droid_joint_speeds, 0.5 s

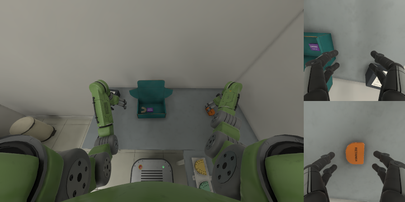R joints 35 36 18 36 144 110 9, 545 -521 61, 0 0 -100, -18 98 0, 95, tips 18 -56 146, 18 55 146, -18 55 146, -18 -56 146. L joints 13 8 18 97 123 157 15, 515 253 137, 14 -14 -98, -1 99 -14, 80, tips 19 48 147, 18 -48 147, -18 -48 147, -18 48 146. Torso joints 763. Base. Head 0 55. Camera 106 -1 799, 57 0 -82, 0 -100 0

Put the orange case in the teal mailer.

[0.00, 0.18, -0.29, -0.14, 0.16, -0.34, 0.18, 0.44, 0.000, 0.024, 0.001, 0.000, -0.026, 0.000, 0.000, -0.030, 0.000, 0.000, 0.031, 0.000, 0.00, 0.00, 0.00, 0.00, 0.00, 0.00, 0.00, 0.37, 0.000, 0.000, 0.000, 0.000, 0.000, 0.000, 0.000, 0.000, 0.000, 0.000, 0.000, 0.000, 0.000, 0.000, 0.000, 0.000, 0.00, 0.00]
